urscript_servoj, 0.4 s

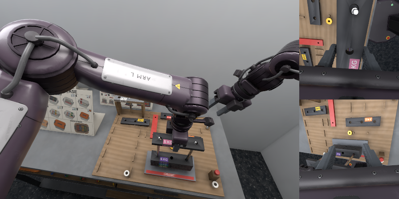R joints 124 77 -114 113 -73 18 -39, 468 -295 355, 21 32 -92, -15 -92 -36, 58. L joints 115 -12 -111 90 -64 23 91, 382 -131 278, 1 0 -100, -98 21 -1, 54. Torso joints 837. Base. Camera 137 -10 762, 71 -5 -70, -7 -100 0
servoj([2.1643, 1.3368, -1.9957, 1.9744, -1.2803, 0.3149, -0.6843]) # right
rq_move(121) # right
servoj([2.0036, -0.2096, -1.9292, 1.5704, -1.1176, 0.4065, 1.5846]) # left
rq_move(130) # left
set_torso([0.837])
set_base([0.000, 0.000, 0.0000])

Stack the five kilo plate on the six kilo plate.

servoj([2.0178, -0.2028, -1.9164, 1.5717, -1.1299, 0.4217, 1.5797]) # left
set_base([0.000, 0.000, 0.0003])
